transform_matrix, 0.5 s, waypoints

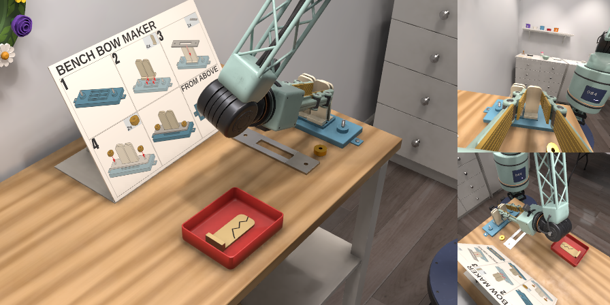R 581 -311 111, -89 -31 -35, -33 95 0, 41. Base. Camera 1419 653 881, -43 -68 -60, -85 53 1
matrix: -0.329 -0.327 -0.886 0.581 -0.113 0.945 -0.307 -0.311 0.938 -0.001 -0.348 0.111; gripper: 0.041
base: 0.000 0.000 0.000

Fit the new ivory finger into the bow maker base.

matrix: -0.330 -0.326 -0.886 0.574 -0.113 0.946 -0.305 -0.314 0.937 -0.001 -0.349 0.106; gripper: 0.031
